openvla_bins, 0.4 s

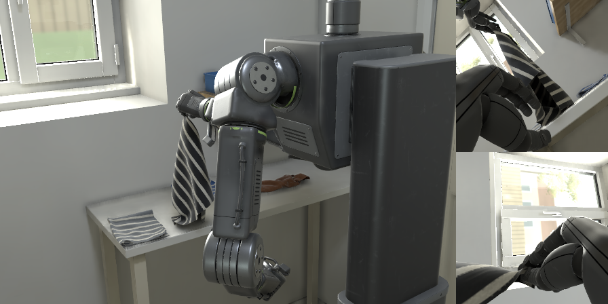R -119 -110 1373, -19 13 97, -86 -51 -10, 0, tips 10 36 104, 17 40 105, 1 40 107, -10 38 102, -23 40 92. L 10 244 1292, -37 26 89, 25 95 -18, 26, tips 12 -20 104, 17 -58 105, 3 -58 105, -11 -59 102, -23 -60 92. Base. Camera 1420, -3 -96 -29

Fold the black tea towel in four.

111 96 143 126 120 132 0 128 128 128 128 128 128 128 128 128 128 128 128 128 128 128 128 128 128 128 128 128 81 128 128 128 128 128 128 128 128 128 128 128 128 128 128 128 128 128 128
